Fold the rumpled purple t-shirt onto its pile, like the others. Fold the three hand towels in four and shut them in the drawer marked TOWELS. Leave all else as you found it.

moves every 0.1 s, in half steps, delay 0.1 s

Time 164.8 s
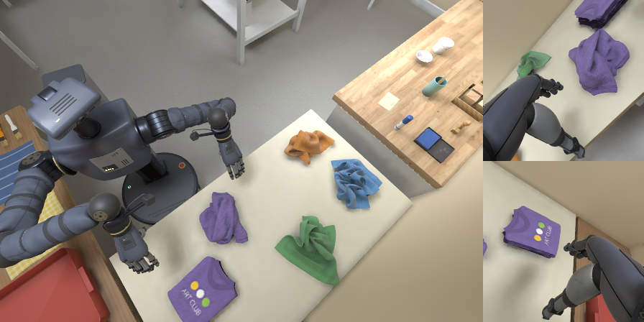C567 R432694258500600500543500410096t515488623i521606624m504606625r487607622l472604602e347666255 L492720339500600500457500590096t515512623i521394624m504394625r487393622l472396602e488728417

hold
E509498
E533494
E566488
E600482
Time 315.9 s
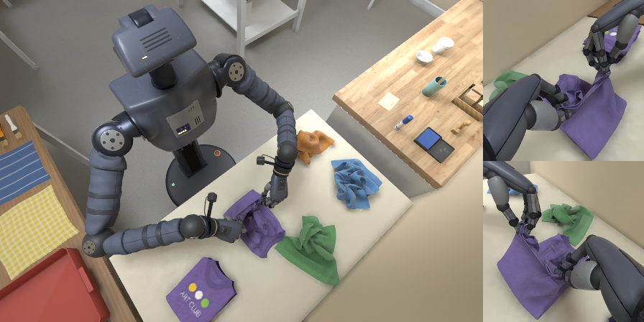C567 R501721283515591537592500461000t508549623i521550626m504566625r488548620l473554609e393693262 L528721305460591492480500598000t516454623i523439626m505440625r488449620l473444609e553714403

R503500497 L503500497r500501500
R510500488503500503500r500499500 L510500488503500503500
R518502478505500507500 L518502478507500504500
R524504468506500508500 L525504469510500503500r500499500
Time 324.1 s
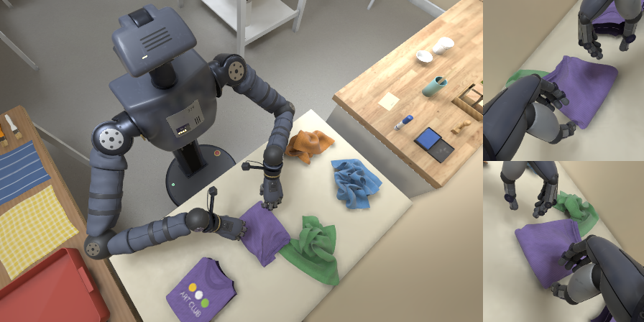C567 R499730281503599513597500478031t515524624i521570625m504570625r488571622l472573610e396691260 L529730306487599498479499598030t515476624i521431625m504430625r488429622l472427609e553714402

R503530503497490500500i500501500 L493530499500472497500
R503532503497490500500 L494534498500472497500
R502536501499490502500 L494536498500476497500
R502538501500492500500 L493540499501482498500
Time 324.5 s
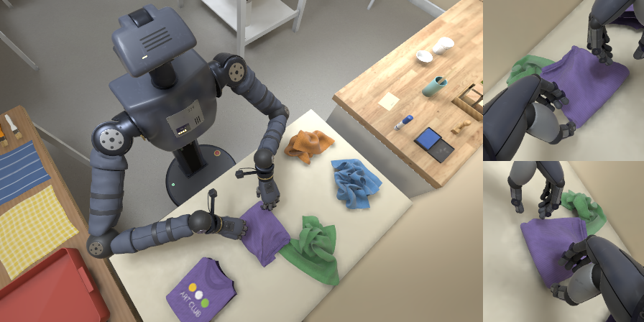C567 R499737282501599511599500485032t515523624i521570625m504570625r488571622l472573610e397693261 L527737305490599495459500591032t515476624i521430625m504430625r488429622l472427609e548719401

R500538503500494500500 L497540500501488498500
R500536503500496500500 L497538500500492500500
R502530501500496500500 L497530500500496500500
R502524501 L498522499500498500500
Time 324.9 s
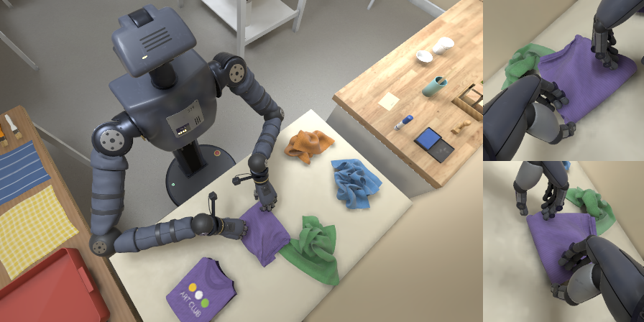C567 R500745282500599511599501490033t515523624i521570625m504570625r488571622l472573610e397696263 L526745305491599495449500586032t515477624i521430625m504430625r488429622l472427609e543723402

R502512501 L500512500
R500504500
hold
L500500500
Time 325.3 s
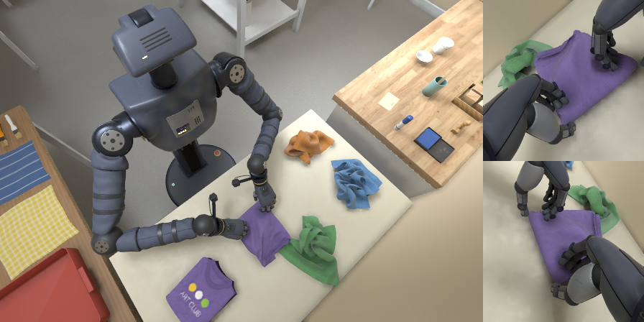C567 R500748282500599511600501491032t515523624i521570625m504570625r488571622l472573610e397697263 L526749305491599494449500586032t515477624i521430625m504430625r488429622l472427609e542724403

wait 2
R499504502498500496500 L500502500497500497500
R499506502498500493500 L499504502495500496500
R497508500498500490500 L497508503494500492500
R497508500496500489500 L497510503492498491500
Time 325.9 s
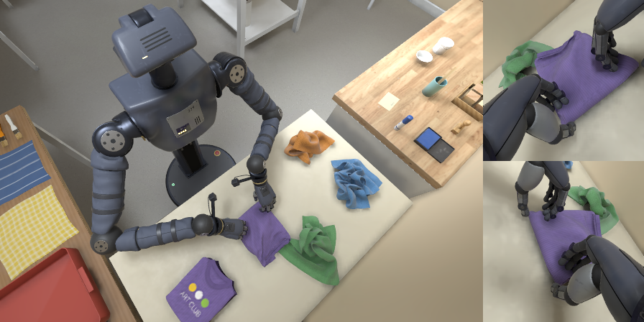C567 R500749282503599510600498491032t515523624i521570625m504570625r488571622l472573610e396698264 L526749305492599493449502586032t515477624i521430625m504430625r488429622l472427609e542724404

R496510502495500488500 L497510503492498491500
R497510503495500488500 L497510503492500491500
R499508502498500490500 L497508500492500494500
R499506502498500493500 L499506502495500496500
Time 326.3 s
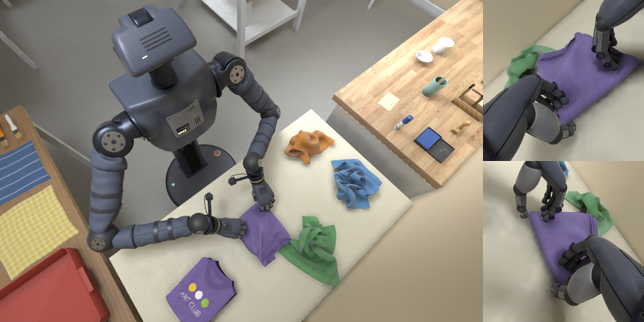C567 R499751283511599506599489491032t515523624i521571625m504570625r488571622l472573610e391700266 L526751305499599487449511585032t515477624i521429625m504430625r488429622l472427609e540725408

L499504502
hold
Rm501501501
Li500501500
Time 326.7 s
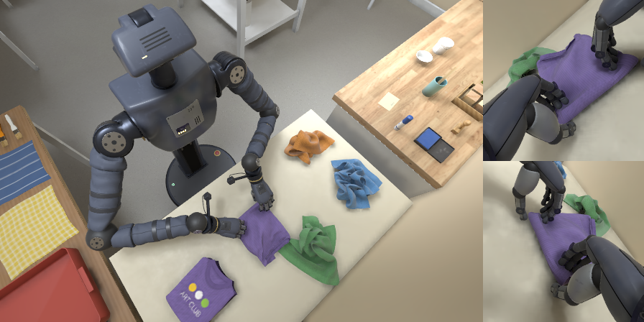C567 R499752283515599505599486492033t515523624i521571625m504570625r488571622l472573610e390701267 L526752306501599484449514585032t515477624i521429625m504430625r488429622l472427609e539726409

Ri500499501
R500502500 Lm500499501
R500504500r500501500
L501504498
hold
Rm499501500
R500504500i501500499 L500504500
R500506500r500499500
hold
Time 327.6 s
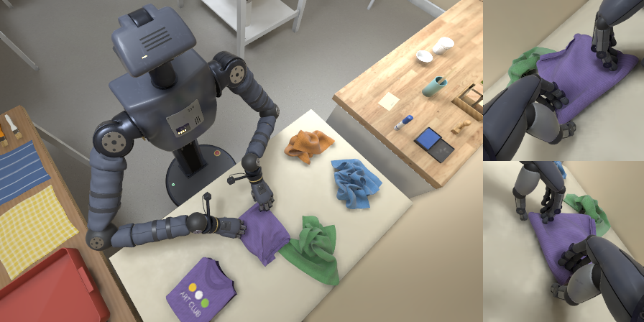C567 R499752283515599505599486492032t515523624i521570625m504570625r488572622l472573610e390701267 L526752306501599484449514585032t515477624i521430625m504430626r488429622l472427609e539726409

Li501501500
Lm500499500
Ri499500500
Li500501500
Rm500502501
hold
Rt500505500i500496500m500496500r500495500l500496500 Lt500495500i499506500m500505500r500505500l500505500
hold
Ri500496500m500495500r500495500l500495499 Li500506500m500505500r500505500l500505500
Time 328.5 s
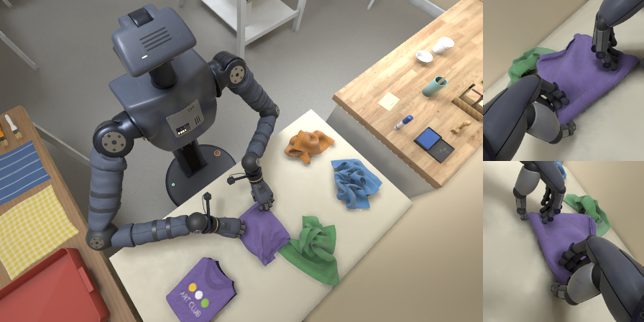C567 R500752283515599505599485492029t515525624i521569625m504569625r488568622l472571610e390701267 L526752306501599484449514585027t515474624i521432626m504432625r488432622l472429609e539726409

Rt500504500i500496500m500496500r500495500l500495499 Lt500496500i500507499m500505500r500505500l500505500
Rt500504500i500496500m500496500r500495500l500495500 L500506500t500496500i500507499m500505500r500505500l500505500
Rt500504500i500495500m500495500r500495500l500495500 Lt500496500i500507499m500505500r500505500l500506500
Rt500504500i500495500r500495500l500495500 Lt500496500i500506500m500505500r500505500l500506500
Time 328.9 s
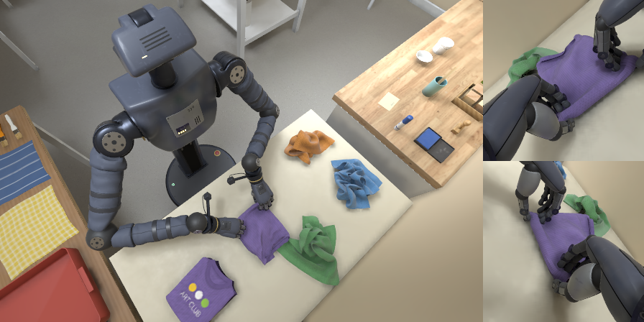C567 R500752283515599505599485492020t515530624i521565625m504565625r488562622l472564609e390701267 L526752305501599484449514585018t515470624i521438626m504437625r488438622l472436609e539726409

Rt500504500i500495500m500495500r500495500l500495500 Lt499495500i500506500m500505500r500505500l500506500
Rt500504500i500494500m500495500r500495500l500495500 Lt499495500i500507500m500505500r500505500l500506500
Rt499505500i500493500m500495500r500494500l500495500 L499506502t499494500i500508499m500506500r500505500l500506500
R498508499t499505500i500493500m500495500r500494500l500495500 Lt499493500i500504499m500506500r500505500l501506500
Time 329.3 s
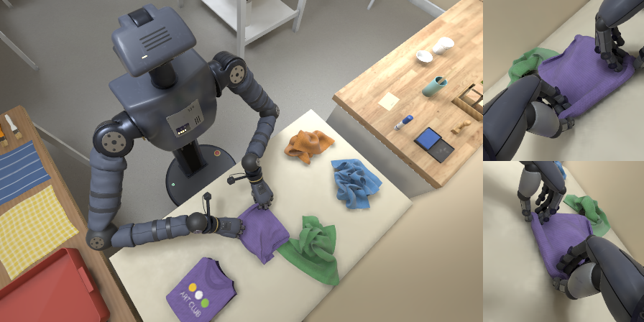C567 R500752283515599505599485492012t516533625i521560626m504561626r488557622l472558609e390701267 L526752305501599484449515585011t515467625i521442627m504441626r488444622l472444610e539726409

R498508499t500506500i500492499m500494500r500494499l501495500 Lt500492499m500506499r500505500l501506500
Rt500507499i500490498m500494499r500494499l501495500 L502506501t500494499i499503499m500502499r500505500
Rt500509499i500495498m501499499r500495500l500495500 Lt501483494i499513496m500506497r500504500
R497508497t500511497i499493498m501497499r500498500l500498500 Lt503470487i498520493m501510496
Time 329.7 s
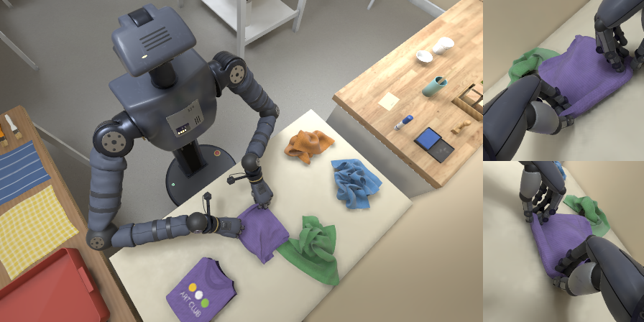C567 R500751283515599505599485492006t515535626i522556627m503557626r487550622l472552609e390701267 L526752305501599484449514585007t515465626i521442627m504443626r488451622l473450610e539726409

Rt502524490i498485494m501493497r500498500l500499500 Lt504461479i498525489m501513494
Rt504535483i498478491m500489496 Lt503464481
Rt505539480i498475489m500488495
R497506497
Rt505537480
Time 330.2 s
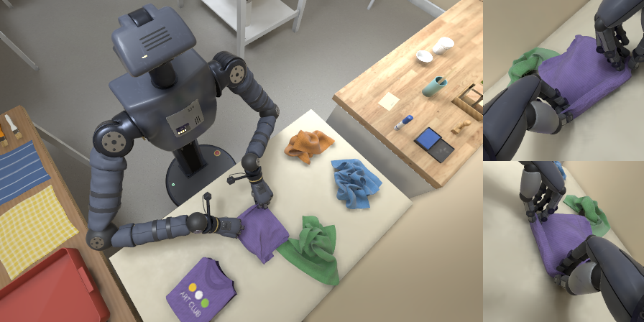C567 R500751283515599505599485492002t515539625i519556627m503556626r487549623l472550609e390701267 L525752305501599484449514585000t517459624i521444627m504444626r488452622l473450610e539726409

R497508497t505538479m502488494l500499500
Ri499474488
hold
R498506499t504538480
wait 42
R500496497503500503500 L503496500
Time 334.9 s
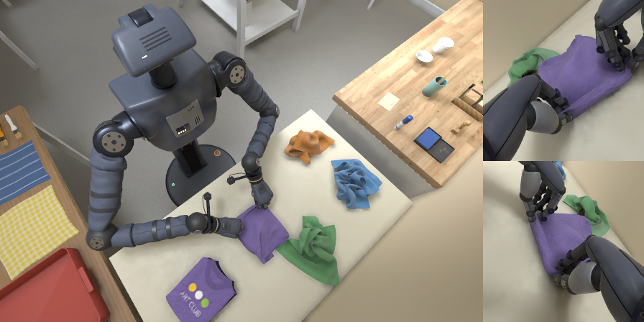C567 R500751283515599505599485492002t516539625i521557627m504556626r487549623l472549609e390701267 L526752305501599484449514585000t517459624i521444627m504444626r488452622l473450610e539726409

R501484496 L504484498502500504500
R504470493503500505500 L508470494501500506500
R505460491505498507500 L509458492501500506500
R508456491505498504500 L509454489502500507500
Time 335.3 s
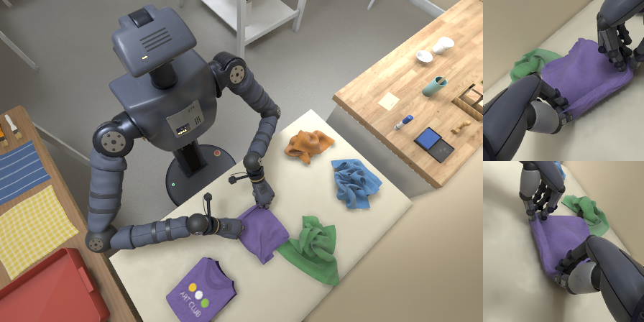C567 R500745282512599508599489492002t516540625i521557627m504557626r487548622l472549609e392697264 L527746304498599485448512585000t517459624i521444627m504444626r488452622l473450610e541724406

R507458488505500504500 L509456489502500507500
R509458486 L510456488501500506500
R511458486502500504500 L511456486501498506500
R513458487502500504500 L514458486
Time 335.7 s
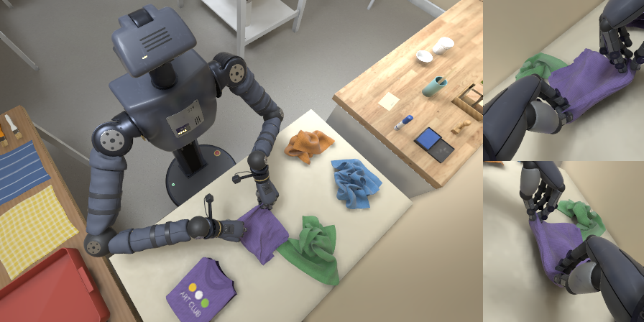C567 R502737279510599511599491492002t516540625i521556627m504557626r487548622l472549609e394694262 L528737302494599486448509585000t517459624i521444627m504444626r488452622l473450610e543723402

R513458485502500504500 L514460486502498504500
R513460485 L514460486
R514460483503500503500 L513460485502498504500
R513460485 L513460485
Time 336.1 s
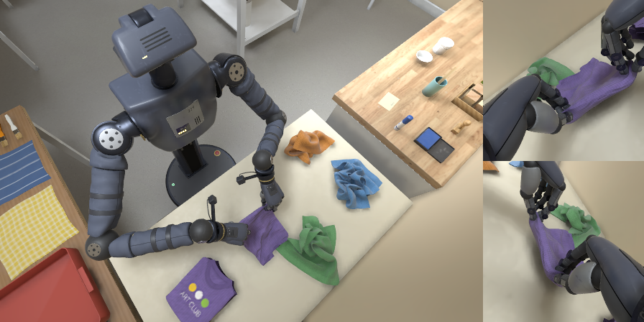C567 R505729276507599512599494492002t516540625i521556627m504557626r487548622l472549609e397690260 L531729299491599487447507584000t517459624i521444627m504444626r488452622l473450610e545720395

R513460485502500504500 L515458484502498504500
R511458486 L514458486
R511458486502500504500 L513458487500498503500
R509458486 L510458488500498503500e516478471
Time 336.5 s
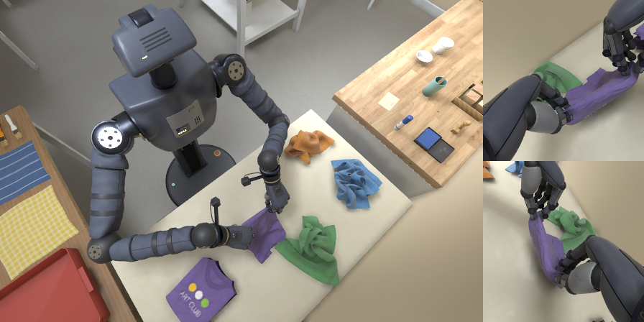C567 R507720273505599513600496491002t516540625i521556627m504557626r487548622l472549609e402686258 L534720296489599488445504584000t517459624i521444627m504444626r488452622l473450610e547717388

R510458488502500501500 L509458489500500503500
R509456489502500501500 L509456489500500503500
R508456491e515472491 L509456489500498503500
R506458489502500501500 L508456491
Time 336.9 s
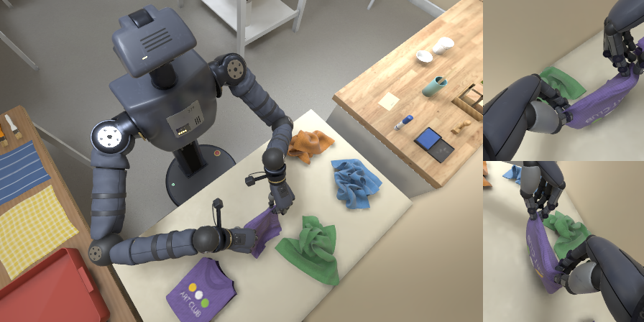C567 R509710270504599515600498491002t516540625i521556627m504557626r487548622l472549609e406682256 L536710293487598488445503583000t517459624i521444627m504444626r488452622l473450610e550712382

R506458489 L508456491500498503500
R508456491502500501500 L508456491
R508456491 L509456492502498501500
R508456491503500503500 L508456494500498503500
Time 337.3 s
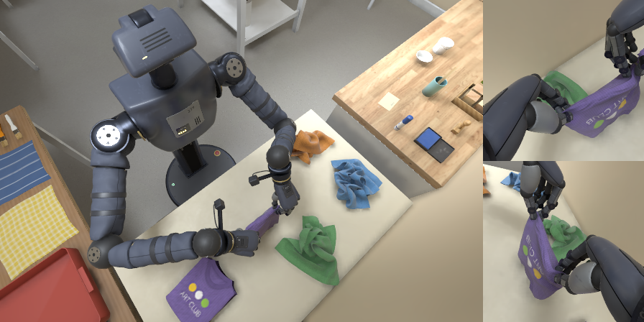C567 R511701268503599516600499491002t516540625i521556627m504556626r487548622l472549609e408677255 L537701291485598488444502583000t517459624i521444627m504444626r488452622l473450610e552707376

R506456492 L506456492
R505460494 L505460494
R504464495500498503500 L505464494502498501500e515468484
R504472495 L504470495e519466492
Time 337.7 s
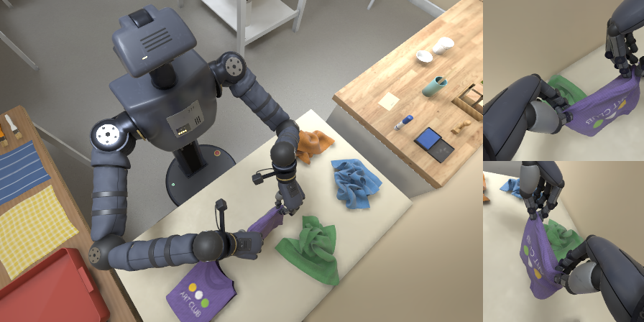C567 R512692267502598517600500491002t516540625i521556627m504556626r487548622l472549609e412673254 L539692289484598488443501582000t517459624i521444627m504444626r488452622l473450610e553702370

R503478497500500500500 L503478497e517474498
Le509488502
hold
R498500499 L500498500
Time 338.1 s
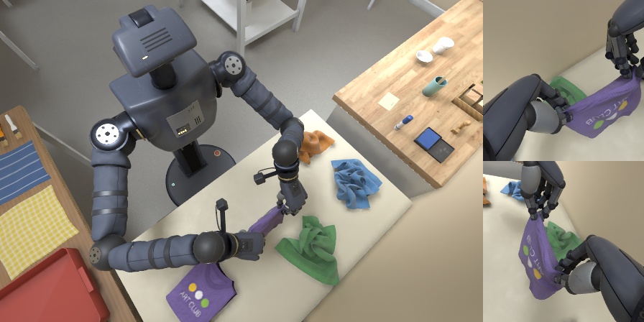C567 R513688266501598518600500492002t516540625i521556627m504556626r487548622l472549609e414670254 L539688289484598489442500582000t517459624i521444627m504444626r488452622l473450610e556696369

hold
hold
hold
hold
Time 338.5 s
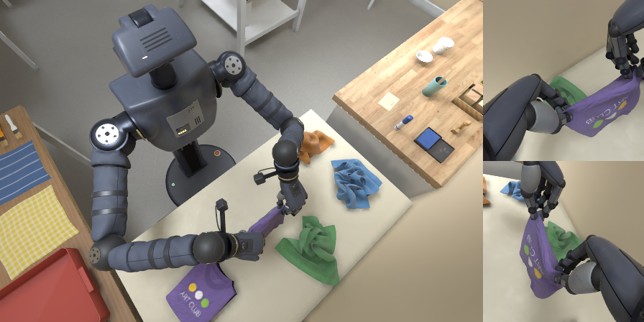C567 R512688266501598518600500492002t516540625i521556627m504556626r487548622l472549609e414670254 L539688289484598489442500582000t517459624i521444627m504444626r488452622l473450610e556696369

hold
hold
hold
hold
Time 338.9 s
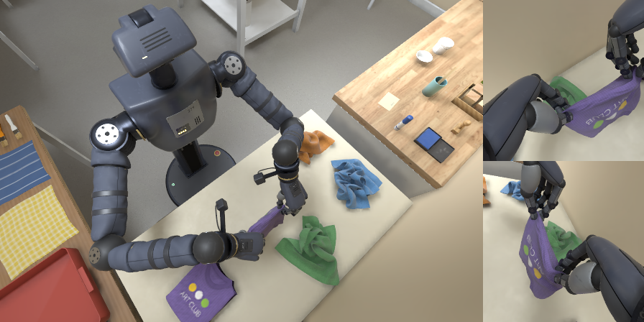C567 R512688266501598518600500492002t516540625i521556627m504556626r487548622l472549609e414670254 L539688289484598489442500582000t517459624i521444627m504444626r488452622l473450610e556696369

hold
hold
hold
hold
hold
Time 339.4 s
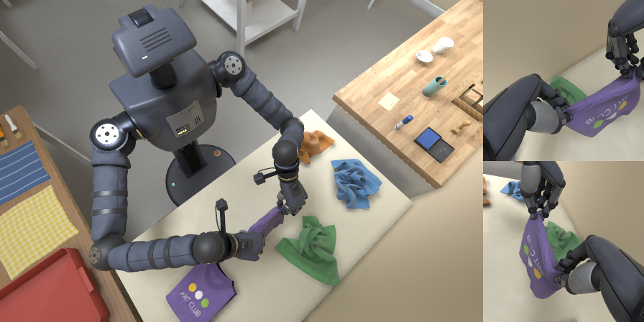C567 R512688266501598518600500492002t516540625i521556627m504556626r487548622l472549609e414670254 L539688289484598489442500582000t517459624i521444627m504444626r488452622l473450610e556696369

R500498510500506500500 L506500505499506502500
R499498523500512500500 L511498509499512502500
R500498531500516500500 L514498514500516500500
R501496537500520500500 L516498515500518500500
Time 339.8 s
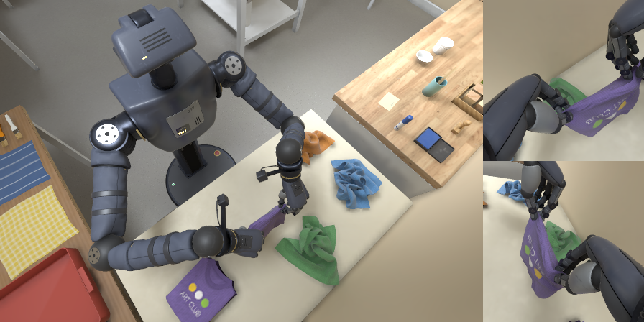C567 R513688270503598518599500484002t515540625i521556627m504557626r487548622l472549609e413670254 L541688290482598490449500586000t517459624i521444627m504444626r488452622l473450610e557696372

R501496540500522500500 L517498514500520500500
R501498540500522500500 L517498514498522499500
R503498541500522500500 L517498514498522499500
R503498541499520502500 L517496514500522500500
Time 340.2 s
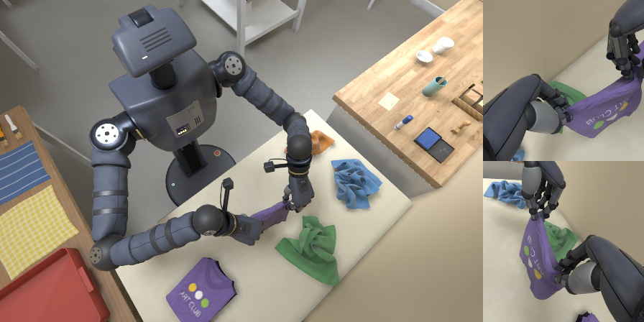C567 R513688278506598517595500468002t515540625i521556627m504557626r487548622l472549609e416669254 L545688293482598492463501593000t517459624i521444627m504444626r488452622l473450610e560696376

R503498541499520502500 L517496514501522498500
R503498541500522500500 L515498513500522500500
R505498541500522500500 L514498511500522500500
R505496541500522500500e533486504 L514498511500520500500
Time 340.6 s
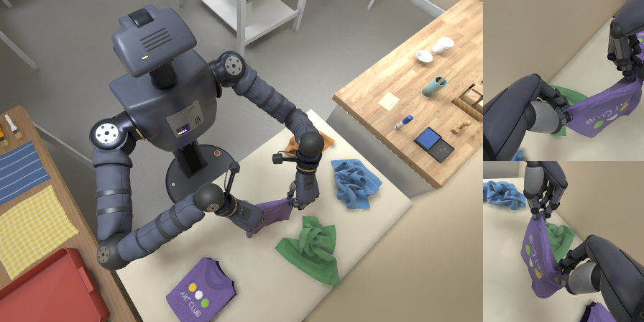C567 R514687286508598515589500455002t515540625i521556627m504557626r487548622l472549609e420669254 L547688296481598495477500597000t517459624i521444627m504445626r488452622l473450610e561696379

R505498541502522501500 L514496511500520500500
R507498542502520501500 L513498513500522500500
R507498542499520502500 L513498513498522499500
R507498542499522502500 L511498512500522497500
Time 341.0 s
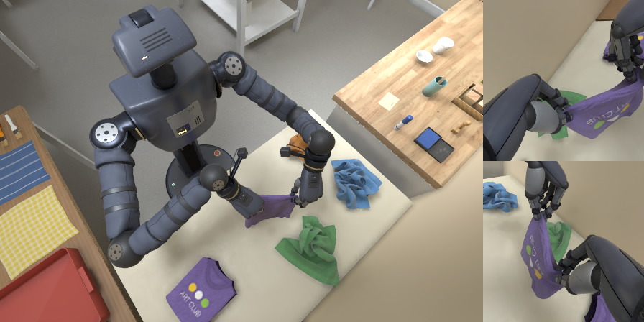C567 R515687295510598515581500441002t514540625i521556627m504557626r487548622l472549609e428666256 L550687299481598498493500600000t517459624i521444627m504445626r488452622l473450610e562695381

R508496540500522500500 L510498513501522498500
R508498540500520500500 L508496512500520500500
R510498542500520500500e549472519 L508498512500520500500r500501500
R510498542500520500500e546458520 L508498512500520500500
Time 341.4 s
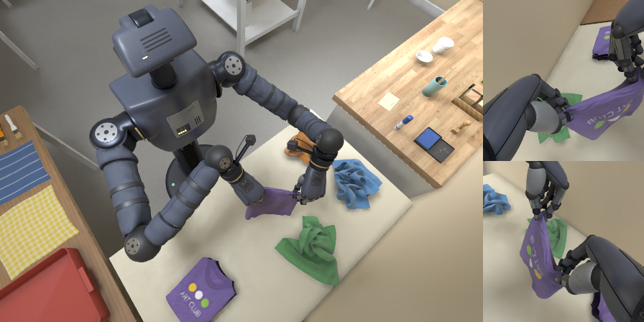C567 R517687304512598512571500429002t514540625i521556627m504558626r487547622l472549609e439664259 L552687301482598501509501600000t518459624i521444627m504445626r488452622l473450610e563694382

R510498539499520502500e542452521 L508498512500520500500e502498501
R508498535500518500500e538454520 L504498511498518499500e503496503
R507498526500514500500e529460518 L502498507500512500500i498525489
R503498518502508501500e517474511 L502498504501508498500
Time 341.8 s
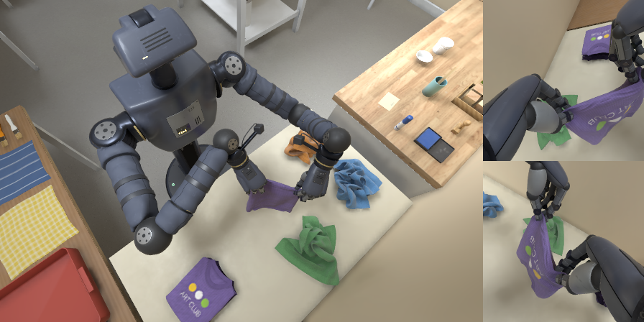C567 R520686312514598510560500420002t513540625i521556627m504558626r487547622l472549609e448655264 L554686304482598503523501597000t518459624i521444627m504447625r488453622l473450610e564693383

R501498508502504501500e509484508
Re503496503 L500500500500502500500l500501500
R500500500
hold
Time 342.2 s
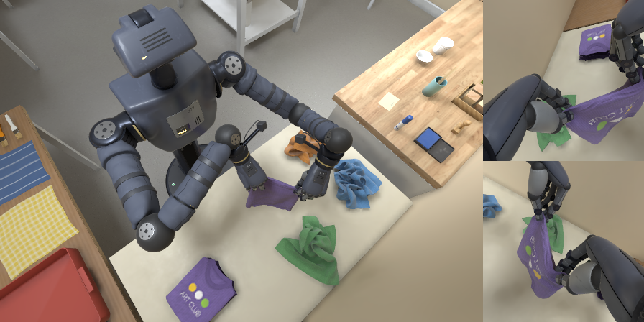C567 R520686313514599510557501418002t513540625i521556627m504558626r487547622l472549609e451651265 L554686304483598504526500597000t519459624i523444627m504447625r488453622l473451610e564692383

L500498500
B501500498
B504500489
B509500475
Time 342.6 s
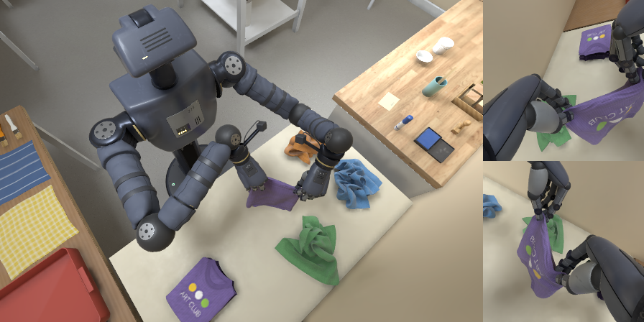C567 R520686313514599510557500418002t513540625i521556627m504558626r487547622l472549609e450651265 L554686304483598504526501597000t519459624i523444627m504447625r488453622l473451610e564692383

R498500496 B514499460
L499502492t501466481 B518499447
R497500493 B521499438
B524498432
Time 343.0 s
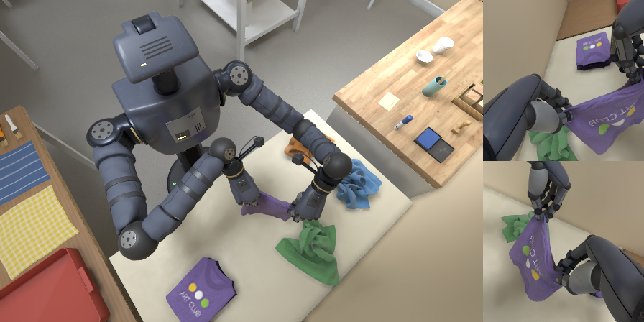C567 R514686297515599508546501411002t513540624i521555627m504558626r487547622l472549609e440651260 L546686284483598506539501592000t519459624i523444627m504448625r488453622l473451610e567692364

L497498501 B526498428
R498500499i498475489 B526498429
L499500497 B524498432
B522499437
